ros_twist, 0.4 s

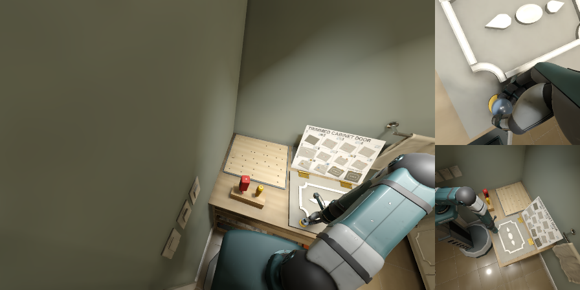R 353 -187 55, -24 55 -80, 32 -73 -60, 22, tips 15 26 124, 25 63 126, 6 65 125. Base. Camera 13 194 967, 60 18 -78, 28 -96 0

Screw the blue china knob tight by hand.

twist: {linear: {x: -0.009, y: 0.000, z: 0.000}, angular: {x: 0.00, y: 0.00, z: -2.09}}
gripper: {position: 0.008}
thumb: {thumb_x: 0.000, thumb_y: 0.000, thumb_z: 0.000}
index: {index_x: -0.003, index_y: -0.003, index_z: 0.000}
middle: {middle_x: 0.000, middle_y: 0.000, middle_z: 0.000}
cmd_vel: {linear: {x: 0.000, y: 0.000}, angular: {z: 0.000}}
